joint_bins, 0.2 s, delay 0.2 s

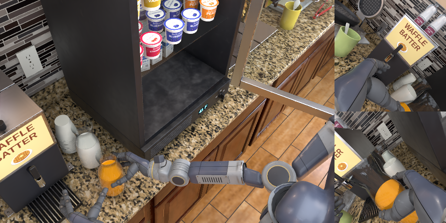R joints -69 63 88 34 -63 9 71, 591 332 105, 35 90 -27, 93 -36 0, 77, tips 15 4 125, 21 96 125, 4 96 125, -13 95 122, -27 92 108. L joints 79 26 -43 84 84 -44 21, 561 444 173, 74 -65 -14, -66 -75 0, 96, tips 15 12 123, 21 -106 124, 4 -106 125, -13 -107 122, -28 -104 102. Torso joints 658. Camera 118 587 1051, 43 -48 -77, -73 -69 2

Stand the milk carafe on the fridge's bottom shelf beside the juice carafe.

104 133 149 155 137 135 115 166 128 128 128 128 128 128 128 128 128 128 128 128 128 128 128 118 123 125 129 113 147 138 255 128 128 128 128 128 128 128 128 128 128 128 128 128 128 128 128
